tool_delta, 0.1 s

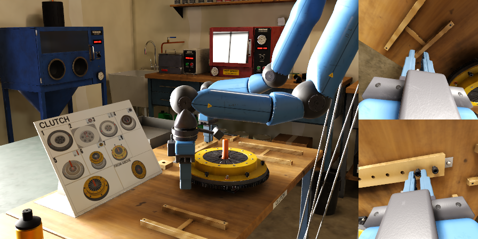R 127 484 1676, 0 100 0, 54 0 84, 13. L 12 399 961, 0 100 0, 3 0 100, 17. Base. Camera 1343, 0 23 97, 100 1 0

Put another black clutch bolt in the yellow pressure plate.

R500500500500500500487 L500500500 B500500500
